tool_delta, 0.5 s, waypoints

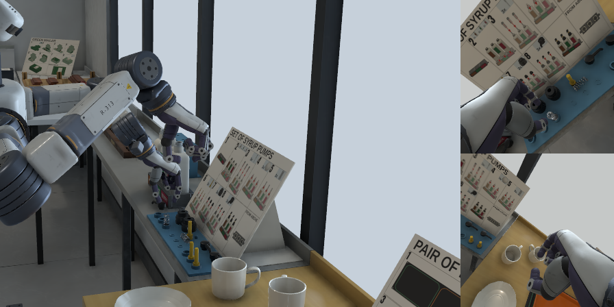R -77 346 1234, 0 100 1, 93 0 37, 12, tips 17 28 106, 17 66 108, 6 43 74, -10 40 66, -22 39 59. L -157 563 1657, 0 100 0, -98 0 -20, 15, tips 15 -25 124, 15 -68 126, 7 -43 74, -10 -40 66, -21 -39 59. Base. Camera 659, 1 25 97, 100 -4 0

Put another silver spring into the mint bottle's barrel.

R500500500t500499500i500500499m500500500r500500500l500500500 L499500548500501501499t500500500i500500500m500500500r500500500l499500499 B500500500
